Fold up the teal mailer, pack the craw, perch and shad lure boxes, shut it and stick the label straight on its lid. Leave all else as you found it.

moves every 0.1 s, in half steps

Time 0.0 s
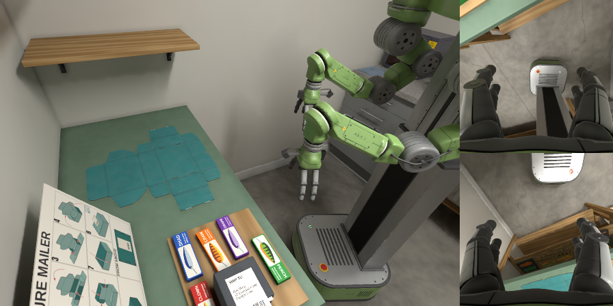C539 R589638484500600500503500400126t518426647i518574647m482574647r482426647e660603489 L568649399500600500497500600126t518574647i518426647m482426647r482574647e642607392

R502500500 L502498500
R490502497 L495498497500512500500
R469506492 L483498494500530500500e486492500
R445512486 L470498490500552500500e474486500
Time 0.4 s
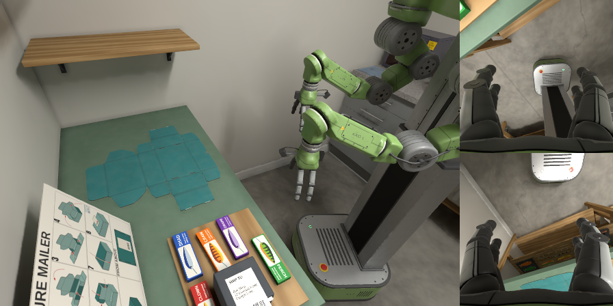C539 R584639483500600500503500400126t518426647i518574647m482574647r482426647e657604489 L566649398500600500513500599126t518574647i518426647m482426647r482574647e640606392

R426518478 L460496488500572500500
R409520475 L451496485500584500500
R399520474e409502487 L447494483500592502500
R395522473e409492487 L447494483500596502500e447500497
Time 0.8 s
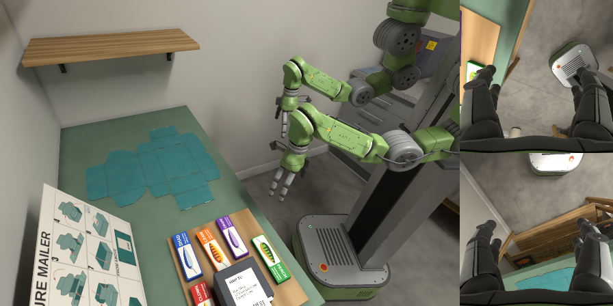C539 R563644477502600500503500400126t518426647i518574647m482574647r482426647e638605487 L554648395500600500571500570126t518574647i518426647m482426647r482574647e630607391

R397522470499500506500e451494493 L449494483500596500500e447492497
R397522470499500508500 L449492483498596500500
R397524470499502506500 L449492483498598502500
R395522473499500510500 L447494483496598503500
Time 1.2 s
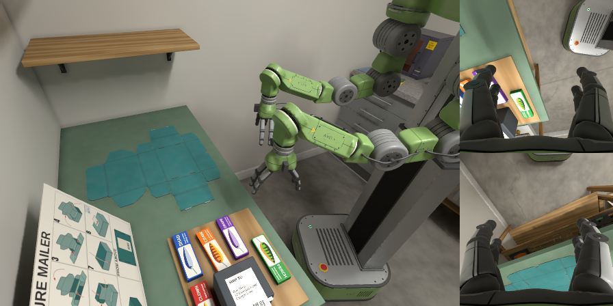C539 R540650471499600500503500400126t518426647i518574647m482574647r482426647e618603483 L542647391500600499600500504126t518574647i518426647m482426647r482574647e618606391

R397524472500500512500 L445496484494596503500
R405522473500500512500 L447494483494596503500
R416518476499500510500 L449492485494596503500
R432514479499500510500 L451492485492594503500
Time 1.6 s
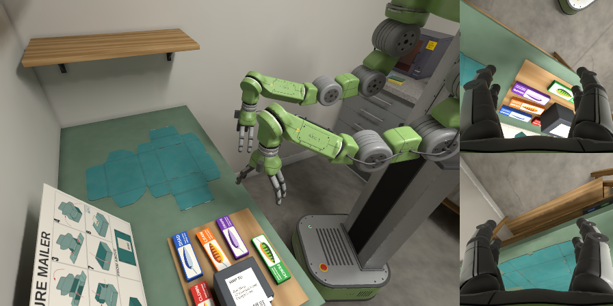C539 R520655465493600500503501400126t518426647i518574647m482574647r482426647e602601479 L530646387497600496577500437126t518574647i518426647m482426647r482574647e607606390

R449510485 L451492485492596503500
R471508492499500506500 L453494484492592503500
R490502497 L456494486493584505500
L464494489495568505500
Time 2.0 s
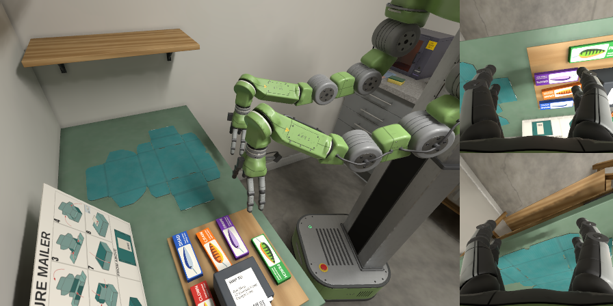C539 R514656463490600500503500400126t518426647i518574647m482574647r482426647e596600478 L519645384492600495522496403126t518574647i518426647m482426647r482574647e599606389

L475494492496552503500
L487496496496532503500
L496498499
hold
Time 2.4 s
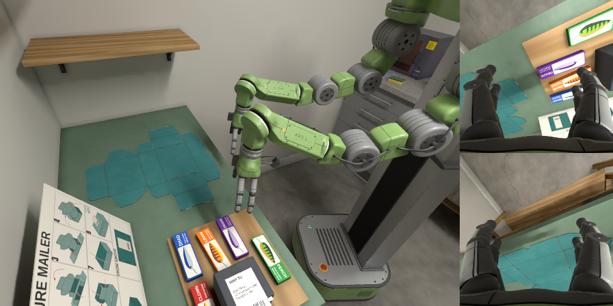C539 R514656463490599500503500400126t518426647i518574647m482574647r482426647e597600478 L516645383490599494503495400126t518574647i518426647m482426647r482574647e597605388

L504498501500500500500
hold
hold
hold
hold
R504498501 L504496501
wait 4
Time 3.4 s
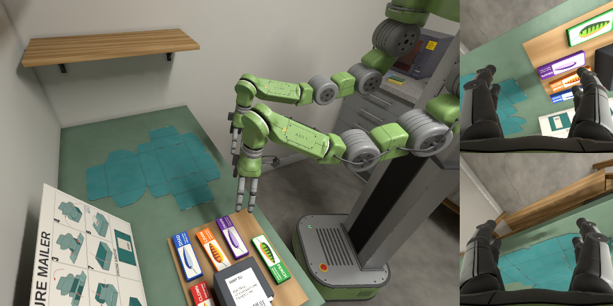C539 R514656463490599500503500400126t518426647i518574647m482574647r482426647e597600478 L516645383490599494503495400126t518574647i518426647m482426647r482574647e597605388

B503495503
B507488507
B512480513
B516473517
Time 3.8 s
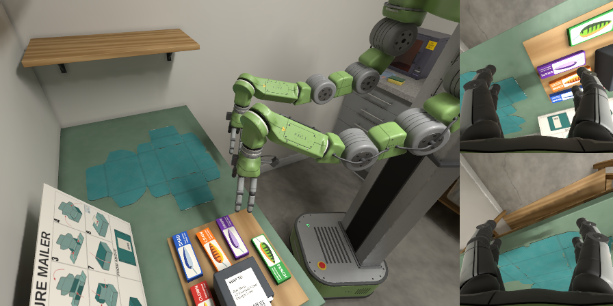C539 R511656464489599500505501400126t518426647i518574647m482574647r482426647e593600481 L515644383490599495505495400126t518574647i518426647m482426647r482574647e595605391

B520466521
B524460525
B528454529
B531450531
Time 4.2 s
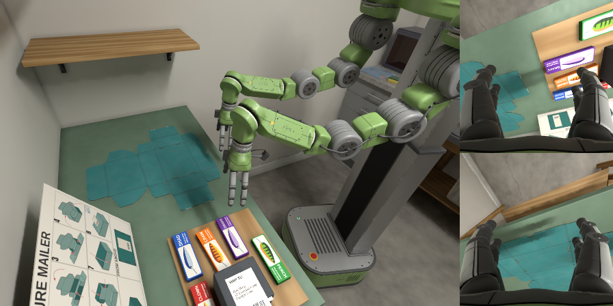C539 R499656469490599499512500401126t518426647i518574647m482574647r482426647e579600491 L508644389490599494513495401126t518574647i518426647m482426647r482574647e588605402

B533447533
B535444536
B535442537
B536441537
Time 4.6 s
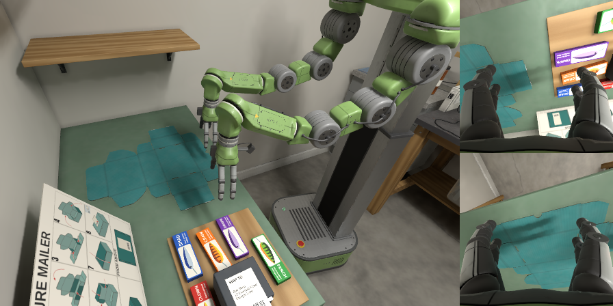C539 R480656473490599498523500403126t518426647i518574647m482574647r482426647e558600504 L498645395491599493523495403126t518574647i518426647m482426647r482574647e576605417

B536442536
B535443536
R502498500 B533446534
B531449532
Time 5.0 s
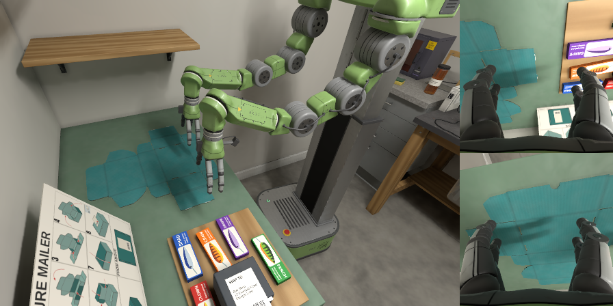C539 R461656476490599497534500406126t518426647i518574647m482574647r482426647e535600515 L487645400492599491534495406126t518574647i518426647m482426647r482574647e563605430

B529453530
B526458527
B522465522
B517471518
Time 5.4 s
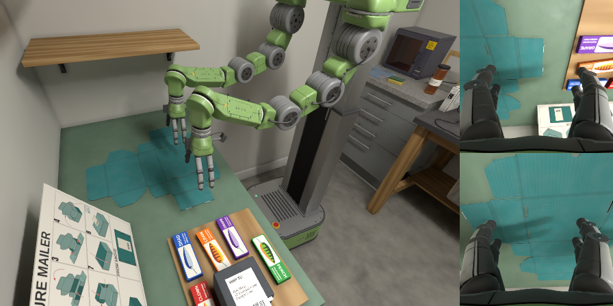C539 R446656477491599496541500409126t518426647i518574647m482574647r482426647e517600522 L479645403493599491541494409126t518574647i518426647m482426647r482574647e552605439

B513478514
B508485510
B504493505
hold
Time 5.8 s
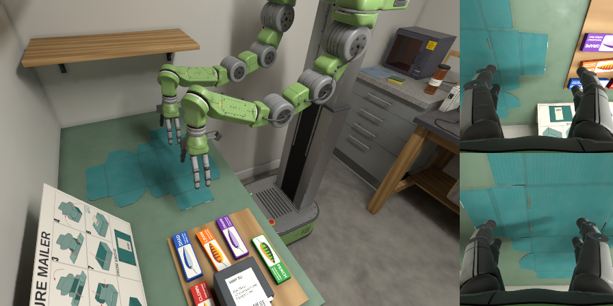C539 R441656477491599495544500410126t518426647i518574647m482574647r482426647e510600524 L476645404493599491544495410126t518574647i518426647m482426647r482574647e548605442

L506498499
hold
hold
hold
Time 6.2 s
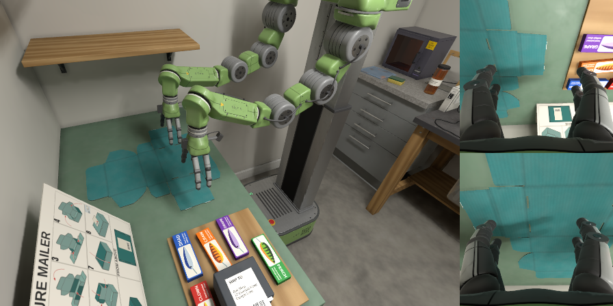C539 R441656476490599496544500410126t518426647i518574647m482574647r482426647e510600524 L477645403493599491544495410126t518574647i518426647m482426647r482574647e548605442

hold
hold
hold
hold
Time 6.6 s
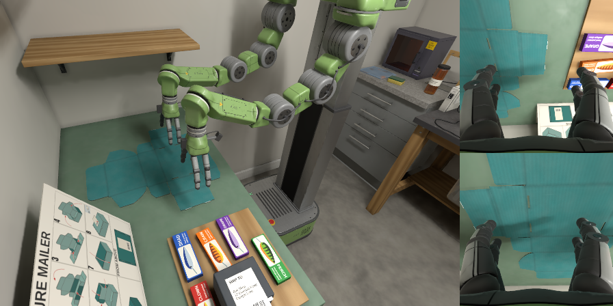C539 R441656476491599496544500410126t518426647i518574647m482574647r482426647e510600524 L476645404493599491544495410126t518574647i518426647m482426647r482574647e548605442

Lt500501500i500499500m500499500r500501500
Lt500506497i500494497m500494497r500506497
Lt500515490i500484491m500484491r500516491
Lt500522485i500477486m500477486r500523486
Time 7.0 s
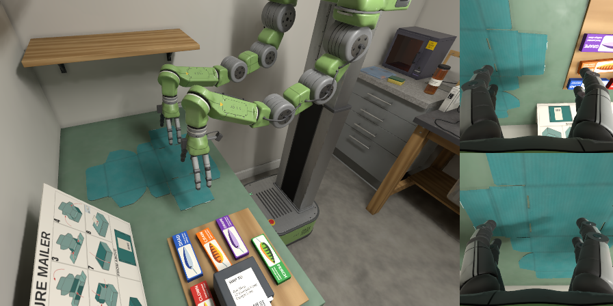C539 R441656476491599496544500410126t518426647i518574647m482574647r482426647e510600524 L477645404493599491544495410126t518581643i518419643m482419643r482581643e548605442

Lt500521484i500478485m500478485r500522485
hold
Lt500504496
Lt500500499
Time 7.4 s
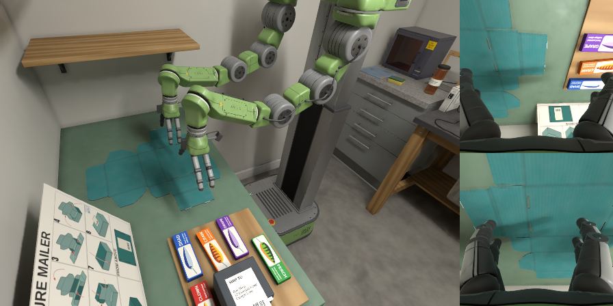C539 R441656476491599496544500410126t518426647i518574647m482574647r482426647e510600524 L477645404493599491544495410126t518601627i518398629m482398629r482602629e548605442

hold
R498500502498500502500 L500502498498500502500
R484506502497500507500 L492512485495500505500
R470512502493500511500 L486524470489500510500
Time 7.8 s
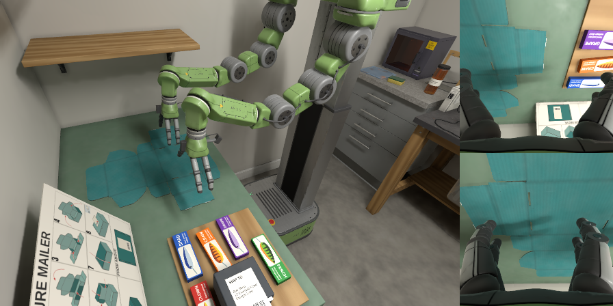C539 R438657476487599494544500410126t518426647i518574647m482574647r482426647e510601524 L475647401490599488544493411126t518601627i518398629m482398629r482602629e548606442

R456518500488500516500 L477536455484500514500
R444524502487500520500 L470546444480500519500
R434528501485500522500 L467550436479500521500
R431528500483500525500 L466554432477500523500
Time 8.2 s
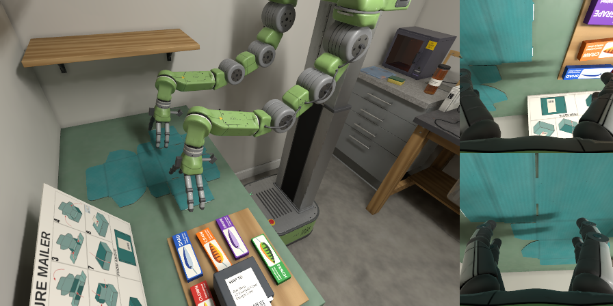C539 R425663476474595484544497410126t518426647i518574647m482574647r482426647e508604526 L468657388478594475546487412126t518601627i518398629m482398629r482602629e549609440

R436528503483500525500 L466552434475502524500
R444526502485500522500 L469550440477502521500
R458530502488500518500 L475546453482500517500
R472532500493500511500 L481542468488500512500
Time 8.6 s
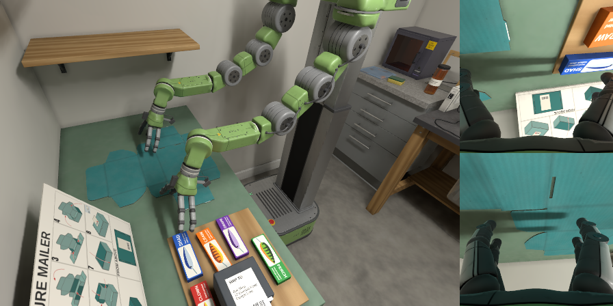C539 R413670475461589476545495411126t518426647i518574647m482574647r482426647e505606528 L461668375466586462547481414126t518601627i518398629m482398629r482602629e549610438

R486532500497500507500 L492538485493500507500
R498526502498500502500 L500532498498500502500
R513514508501500494500 L511518507501500496500
R526504514505500489500 L526504512505498489500
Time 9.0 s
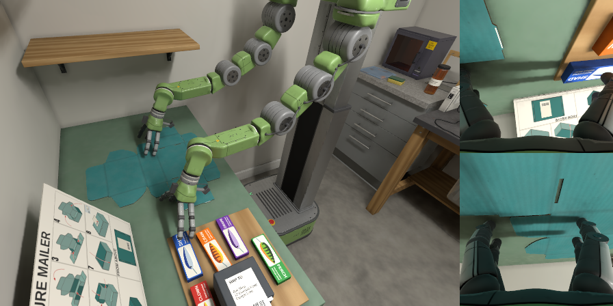C539 R413674476462589476545495411126t518425646i518574647m482574647r482426647e504606528 L461674374467586462547480414126t518601627i518397628m482398629r482602629e548609437

R539504521506500487500 L539502521506498485500
R552504525506500485500 L550502525506498485500i500501501
R565504529506500485500 L563502531506498485500
R574504536506500485500 L574502536506498485500
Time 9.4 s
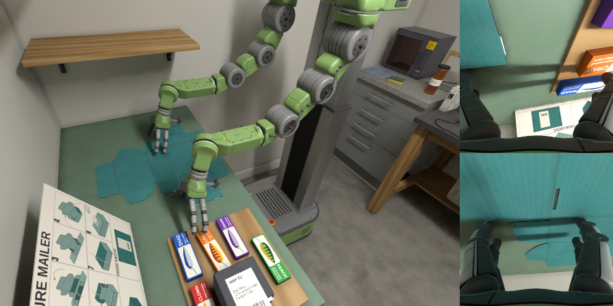C539 R424674481471594481545496411126t518425646i518574647m482574647r482426647e509610531 L473674380477591466547480414126t518601627i518396628m482398629r482602629e553614440

R578502537506500483500t502502501 L578502537506500485500i500502501
R576502538506500483500 L576502536506500485500
R574504536506500485500 L574502534508498485500
R569504533506500485500 L569504533508498483500
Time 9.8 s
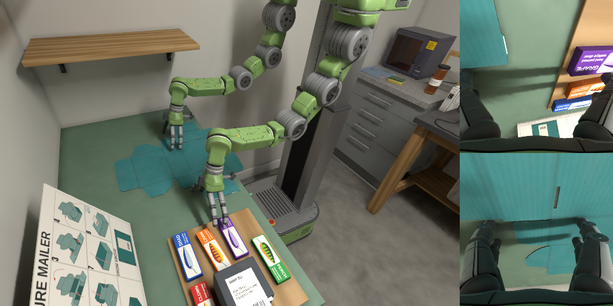C539 R440674489480597485545495411126t519426647i518574647m482574647r482426647e519615536 L489675388487595471546480413126t518601627i518400630m482398629r482602629e563621446

R561504528506500483500 L561504528506498483500
R550504523508500483500 L550504523506498485500
R537504519508500485500 L537504519506498485500i500498499
R527500508506500485500t500502500 L522500511508500485500i500498498
